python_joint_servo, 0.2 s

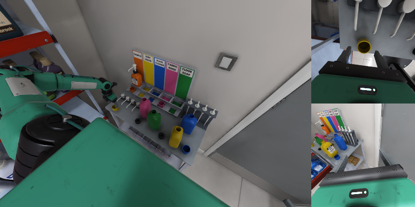R joints 106 125 -138 134 -34 16 -93, 367 -383 253, 79 54 -30, 56 -83 0, 100. L joints 46 88 -81 93 86 -55 4, 401 639 67, 0 0 -100, -3 -100 0, 74. Torso joints 711. Base. Camera 117 43 738, 54 35 -76, 55 -84 0
right.servo_j([1.844, 2.180, -2.408, 2.335, -0.588, 0.277, -1.625])
right.gripper.move(0.100)
left.servo_j([0.806, 1.534, -1.420, 1.615, 1.509, -0.958, 0.073])
left.gripper.move(0.074)
torso.move(0.711)
base.move(0.000, 0.000, 0.000)

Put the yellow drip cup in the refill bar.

left.servo_j([0.800, 1.521, -1.424, 1.604, 1.505, -0.949, 0.075])
